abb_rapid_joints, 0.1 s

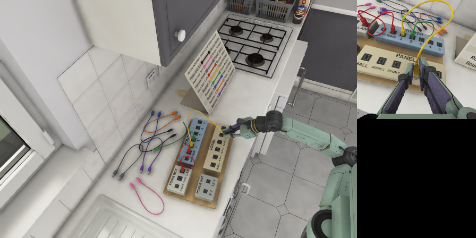R joints 109 94 -67 111 -80 62 -11, 658 -353 121, 75 2 -67, 18 -97 17, 12. Torso joints 609. Base. Camera 581 401 1197, 24 -57 -79, -94 -33 -6
MoveAbsJ [109.3,93.6,-67.0,110.7,-80.1,61.8,-10.7], vmax, fine, tool0;
g_MoveTo 11.8;
Set_torso [609.0];
Set_base [0.0,0.0,0.0];

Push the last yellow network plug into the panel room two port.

MoveAbsJ [114.1,84.5,-69.7,122.9,-92.9,46.5,3.8], vmax, fine, tool0;
g_MoveTo 0.2;
